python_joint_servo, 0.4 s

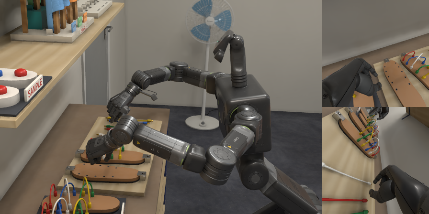R joints 94 57 -81 112 71 -47 -6, 562 -165 88, 43 -6 -90, 47 86 17, 9, tips 15 29 124, 15 64 125, 6 43 75, -10 40 66, -22 39 59. L joints 95 64 -70 83 104 -65 17, 585 321 152, -7 -47 -88, -99 15 0, 10, tips 15 -29 124, 15 -64 126, 6 -44 74, -10 -40 66, -21 -39 60. Torso joints 193. Base. Camera 469 1746 911, -6 -93 -37, -100 5 3
right.servo_j([1.639, 0.989, -1.411, 1.948, 1.231, -0.822, -0.107])
right.gripper.move(0.009)
right.move_thumb(0.015, 0.029, 0.124)
right.move_index(0.015, 0.064, 0.125)
right.move_middle(0.006, 0.043, 0.075)
right.move_ring(-0.010, 0.040, 0.066)
right.move_little(-0.022, 0.039, 0.059)
left.servo_j([1.656, 1.119, -1.215, 1.446, 1.811, -1.130, 0.301])
left.gripper.move(0.010)
left.move_thumb(0.015, -0.029, 0.124)
left.move_index(0.015, -0.064, 0.126)
left.move_middle(0.006, -0.044, 0.074)
left.move_ring(-0.010, -0.040, 0.066)
left.move_little(-0.021, -0.039, 0.060)
torso.move(0.193)
base.move(0.000, 0.000, 0.000)

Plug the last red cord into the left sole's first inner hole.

right.servo_j([1.614, 1.027, -1.442, 1.878, 1.373, -0.739, -0.596])
right.move_middle(0.006, 0.043, 0.074)
right.move_little(-0.021, 0.039, 0.058)
left.move_thumb(0.015, -0.030, 0.124)
left.move_index(0.015, -0.065, 0.125)
left.move_middle(0.006, -0.044, 0.075)
